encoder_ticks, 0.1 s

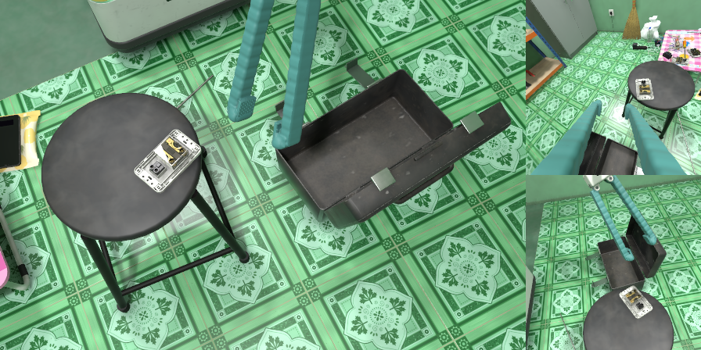R joints -8 41 119 85 -28 -10, 934 -68 514, 40 -42 -81, -90 -37 -25, 78. Torso joints 189. Camera 1339 -231 1315, -36 14 -92, 44 90 -4
1953,2512,3406,3020,1726,1932,78,189

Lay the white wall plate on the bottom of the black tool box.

1977,2505,3408,3068,1699,1835,78,189
